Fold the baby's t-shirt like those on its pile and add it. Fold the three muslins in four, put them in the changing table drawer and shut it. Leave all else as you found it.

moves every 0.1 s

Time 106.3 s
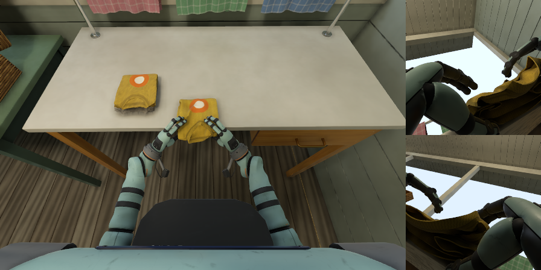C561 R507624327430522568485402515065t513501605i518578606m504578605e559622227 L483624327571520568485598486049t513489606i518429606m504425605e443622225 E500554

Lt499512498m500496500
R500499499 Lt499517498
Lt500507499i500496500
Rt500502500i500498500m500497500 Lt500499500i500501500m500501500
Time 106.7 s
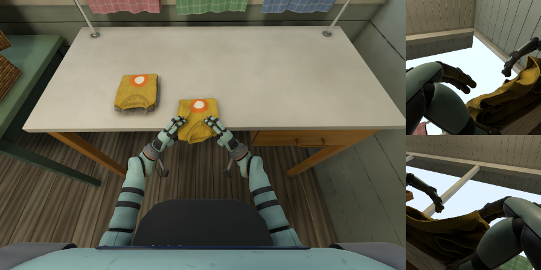C561 R507624326430522568485402515066t513500605i518578606m504579605e559622226 L483624327571520568485598486065t513500604i518422605m503422605e443622226 E500554

Rt500504500m500498500 Lt500492501i500505500m500503500
Rt500499500i500501500m500499500 Lt500497500i500502500
Rt500502500i500499500m500499500
Rt500512500i500492500m500495500 L500499498t500499500i500502500m500503500
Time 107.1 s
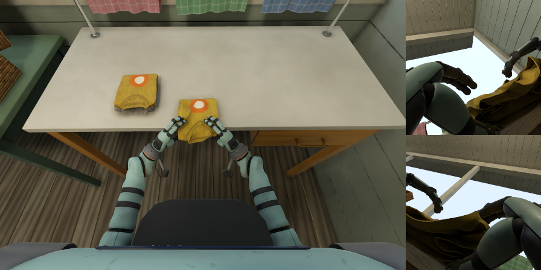C561 R507624326430522568485402515063t513501605i518578606m504577605e559622226 L483624327571520568485598486059t513496604i518425605m503424605e443622226 E500554

R501498499t500502500i500499500m500497500 Lt500495500i500504500m500501500
Rt500500499i500501500m500499500 L500498499t500499500i500501500
Rt500510499i500493500m500495500 Lt500499500i500501500m500501500
R500499499t500499500i500498500m500499500 Lt500501500i500499500
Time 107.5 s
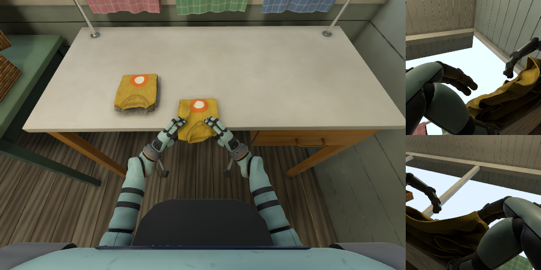C561 R507624326430522568485402515052t513508604i518573606m504573605e559622226 L483624326571520568485598486055t513494604i518427605m504426605e443622225 E500554

Rt500505500i500498500m500497500 Lt500498500i500503500m500504500
Rt500497500i500500499m500499500 Lt500495500m500501500
Ri500502500 Lt500499500i500501500
Rt500504500i500499500m500498500 Lt500496500i500503500m500502500
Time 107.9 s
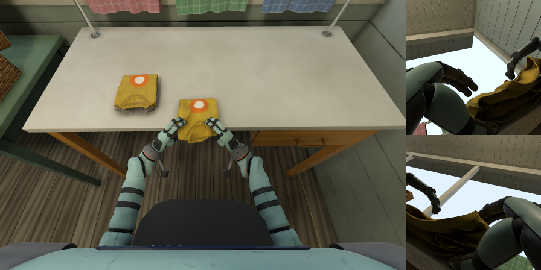C561 R507624326430522568485402515049t513509605i518571605m504570605e559622226 L483624326571520568485598486050t513491604i518429605m504428605e443622225 E500554

Rt500511499i500495500m500496499 L500498498t500488499i500508499m500505499
R500498498t501520497i499488499m500493499 Lt500498500i500503500m500503500
Rt502525494i499483497m500490498 Lm500502500
Rt501515496i500489498m500492499
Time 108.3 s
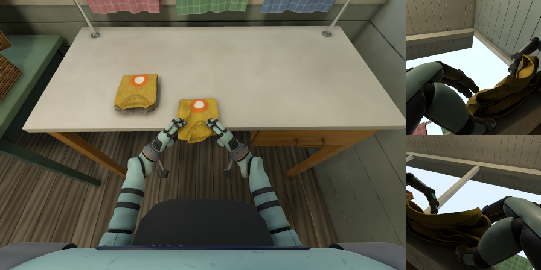C561 R507624326430522568485402515028t513523603i517563605m504565605e559622226 L483624326571520568485598486041t513486604i518434605m504431605e443622225 E500554

Rt500504499i500495499m500494499 Lt499500500i500501500
Rt499496502i500501501m500498501 Lt500499500i500501500
Rt499489503i500505501m500503501 Lt500491499i500506499m500503500
Rt499484503i500508501m500506501 Lt500498500i500502500
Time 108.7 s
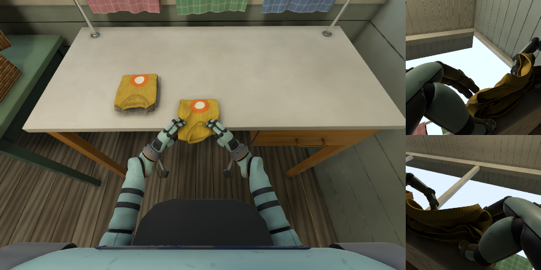C561 R507624326430522568485402515015t514530602i517557604m504558604e559622226 L483624326571520568485598486042t513488604i518434605m504432605e443622225 E500554

Rt499485502i501507501m500506501 Lt500494500i500504500
Lt500503500i500498500
Ri500502500
Lt500503500i500498500
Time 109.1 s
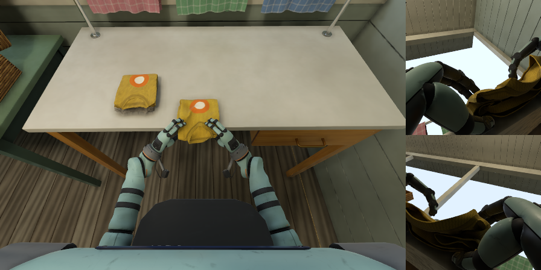C561 R507624326430522568485402515038t512514604i518564605m504565605e559622226 L483624326571520568485598486037t513485604i518436605m504434605e443622225 E500554

Rt500502500i500499500m500499500 Lt500499500i500500501m500501500
Rt501506500i500497500 Lm500501500
Rt501513498i500492499m500496499 L500499498t501490499i500506499m500503500
Rt502519495i500488497m500493498 Lt500499500i500503499
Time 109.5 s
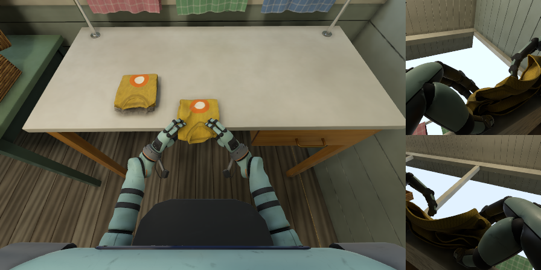C561 R507624326430522568485402515025t513523603i518559605m504562605e559622226 L483624326571520568485598486031t513481604i518439605m504436605e443622225 E500554

Rt501515496i500491498 L500498499t500493499i500506499
Ri500494499m500495499 Lt500488497i500509498m500504499
R501499499t500503500m500497500 Lt502478493i500515496m500508498
R501498498t500505499i500495499m500496500 Lt503474490i499518494m500511497
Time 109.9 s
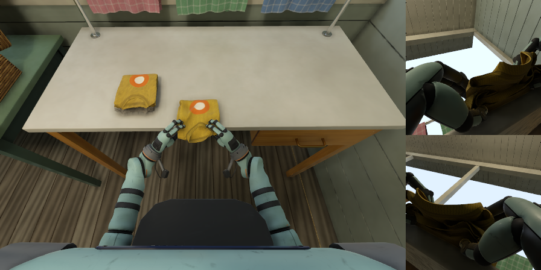C561 R507624326430522568485402515010t514532601i518553603m504556604e559622226 L483624326571520568485598486013t514470601i518448603m504441604e443622225 E500554

Rt500507498i500494499m500496500 Lt502480492i499514496m500509498
Rt500506499 L499498498t501485494i500512496
Rt500503500i499496500 Lt501487495i500512497
Rt500508497i499492498m500496499 L500499499m500504499
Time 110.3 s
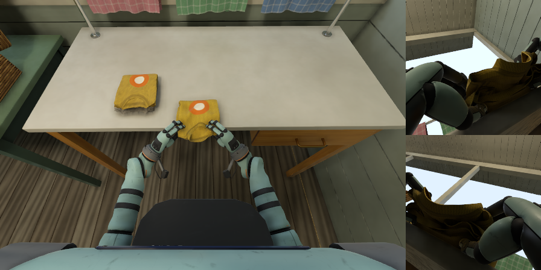C561 R507624326430522568485402515007t514533602i517552604m504554604e559622226 L483624326571520568485598486006t514467602i517449604m504447603e442622225 E500554

Rt500509497m500495499 Lt501488496m500504500
Rt502519492i500486495m500492498 Lt502481491i500517493m500507498
Rt502522489i500484493m500492497 L500498498t502479490i500518493m500507498
Rt502524488i499481492m500491497 Lt502476488i499520492m500508497
R500499498t502524487m500491496
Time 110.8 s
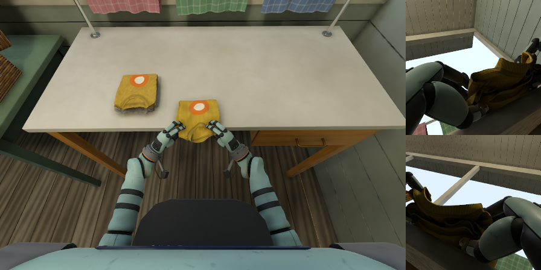C561 R507624326430522568485402515005t515534602i518551604m503552604e559622226 L483624325571520568485598486005t515467602i520450605m503449604e443622224 E500554

Lt502475487i498521491m501508497
R501498499t503524487i502480492m501490496 Lt503474487m501508497
R501498499 Li502522490
Lt503473486m500509497
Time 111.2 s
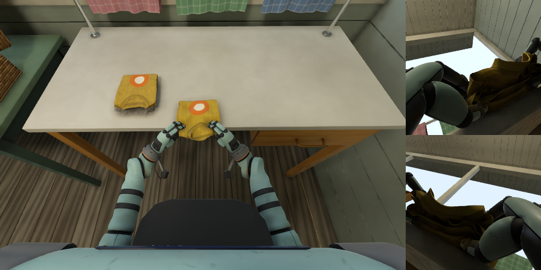C561 R508624326430522568484402515004t512534602i513551604m503551604e559622226 L483624325571520568485598486004t514467603i517449605m504451604e443622224 E500554

Rt504525486i504480491 Li499523489m500509496
Rm500490496
hold
Rt504526486 Lm500509496
Ri504479491
Lt501472485
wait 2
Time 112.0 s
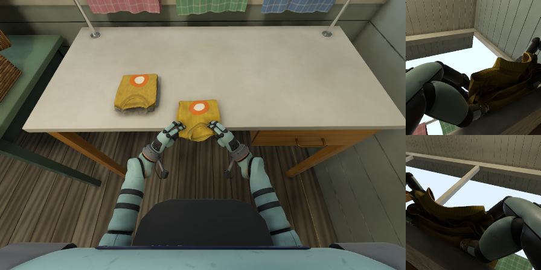C561 R508624326430522568484402515004t512534602i513551605m503550605e559622225 L483624325571520568485598486004t516467603i519450605m503451605e443622224 E500554

R500495499 L500495499499501500500
R500490499498500500500m501490495 L500490499498500501500
R500485500497500499500 L500485499497500501500
R500480501496500499500 L500480500496500501500
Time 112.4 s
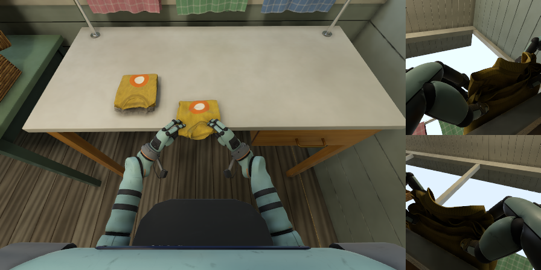C561 R508620326430524567484403517004t512534602i513551605m503550605e561622225 L483620325571523567484597483004t516467603i519450605m503451604e441622223 E500554

R500477502494500499500e519500502 L500477502495500501500
R500476503494500498500e525500506 L500476503494500502500e477499502
R500475503494500498500e528498511 L500475504494500502500e467498507
R500474504494500499500e534496517 L500475504494500501500m501509496e463496511
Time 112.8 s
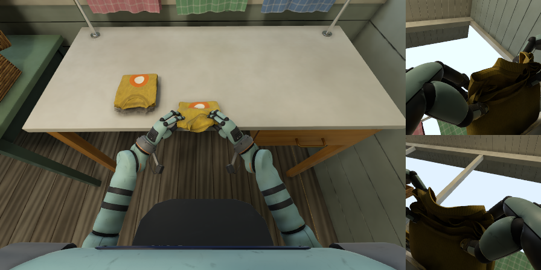C561 R507611327431532565481405527004t512534603i513551605m503550604e571622228 L483611327570531564481595474004t516467603i519450605m503452604e431621224 E500554

R500475505493500499500 L500476505493500501500i497523489e462494516
R500476507493500498500 L500476507493500502500e458490523
R500476509494500499500 L501475509493501502500e448482534
R500476510493500499500 L501475510493501501500t502471484e434465550
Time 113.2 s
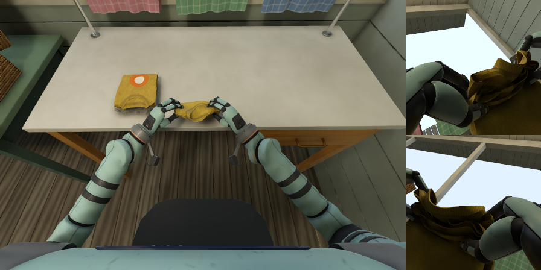C561 R507601330431540561479409536004t512534603i513551605m503550604e592615244 L483601330569540560478591464004t515468603i517450605m503452604e411616235 E500554

R500476510493500498500 L501475509494501501500i499523489e427444564
R500477511493500498500 L499476510493500501500e441435564
R500477511493499499500 L497476511493499501500
R501476510493499499500 L498477511493500502500
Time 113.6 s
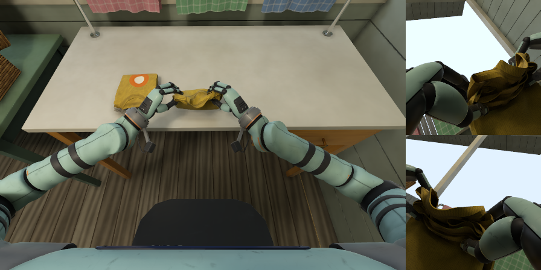C561 R507593334432547556477414545004t512533603i513551605m503549604e607598265 L484592334569546555477587456004t514468603i517450605m503452604e386591260 E500554

R501477510493500498500 L500477510493501502500i499523489
R501477510493500498500 L500477510493501502500m501509495
R500478510493499498500 L500478510494500502500
R500479509494499498500e506460525 L500479510494500502500
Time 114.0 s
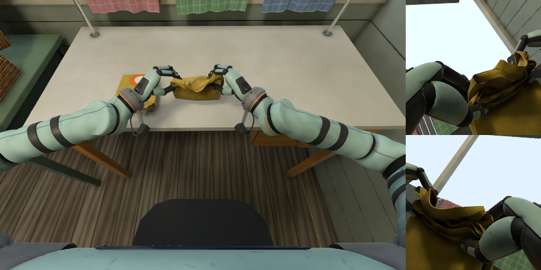C561 R507582340433556550474420554004t512533603i513550604m503549604e611582279 L483582339568554549474580446004t515468604i518451605m504453604e382573273 E500554

R500482508495500499500e504464520 L500482508495500502500
R500486506496500499500t505528485e502473514 L500486505496500501500
R500491502i503480491e501484508 L500491502
R500496500499500500500e500494503 Lt503470484
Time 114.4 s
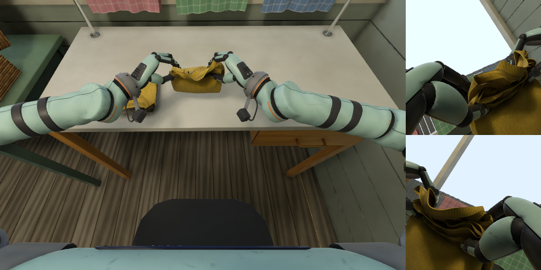C561 R507577343434559546473424559004t513533603i515550605m503549604e613570285 L483577342567558546473577441004t515468604i518451605m504453604e381563277 E500554

Re500499501
Ri498480491m501490496
hold
hold
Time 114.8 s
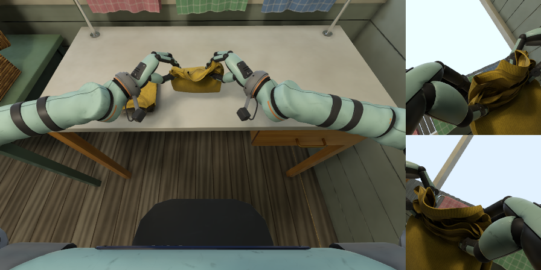C561 R507577343434560546473424559004t515532603i520549605m503549604e613569285 L483577342567558546473577442004t515468604i518451605m504453604e381563277 E500554

hold
Rt502529484i497480490
hold
B500502500
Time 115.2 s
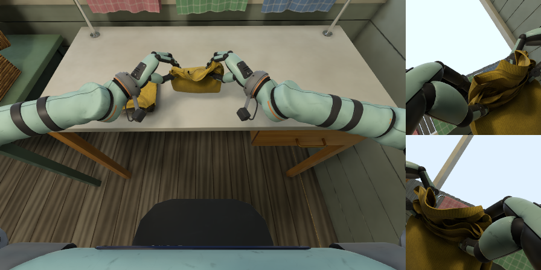C561 R507577343434559546473424559004t514532603i518549605m504549604e613569285 L483577342567558546473577442004t515468604i518451605m504453604e381563277 E500554

B502510502
B504523504
B506537506
B507547507
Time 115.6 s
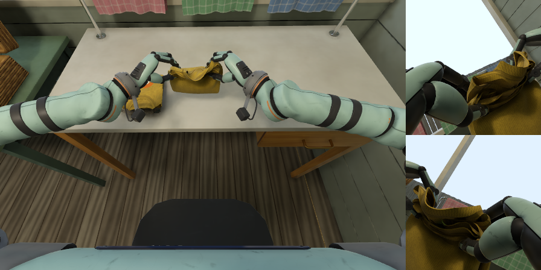C561 R506577343433559546473424559004t514532603i517549605m503549604e607570287 L482577342566559546473576442004t515468604i518451605m504453604e375563277 E500554

R493498499 B509554509
B509557510
B509556509
B508551508
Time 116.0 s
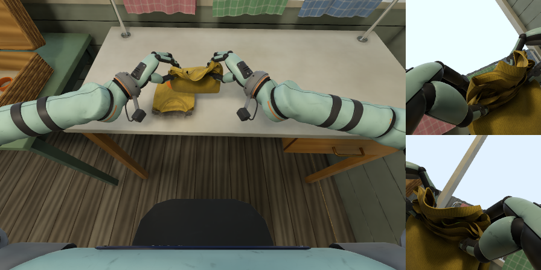C561 R507577343434560546473424559004t514532603i517549605m503549604e610569286 L483577342567558546473577442004t514468604i518451605m504453604e379563277 E500554

B507541507
B505529505
B502515502
hold
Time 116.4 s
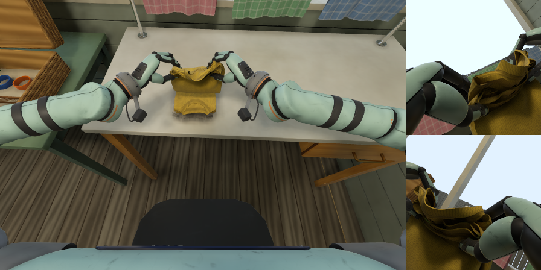C561 R509577342434560546473424559004t514532603i517549605m503549604e616569284 L484577342567558546474577442004t514468604i518451605m504453604e384563277 E500554

hold
hold
hold
hold
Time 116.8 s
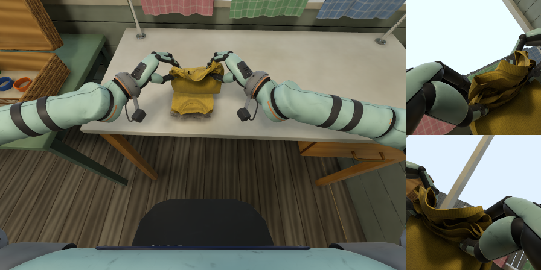C561 R507577343434559546473424559004t514532603i517549605m503549604e612569285 L483577342567559546473577442004t514468604i518451605m504453604e380563277 E500554

L497499500
hold
hold
hold
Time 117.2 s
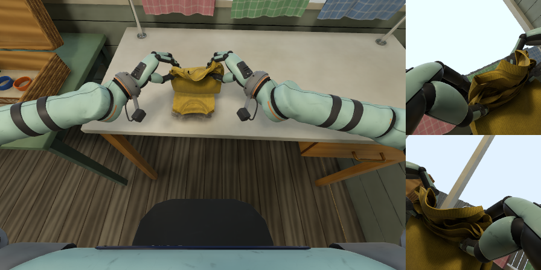C561 R507577343434560546473424559004t514532603i517549605m503549604e613569285 L483577342567558546473577442004t514468604i518451605m504453604e381563277 E500554

hold
hold
hold
hold
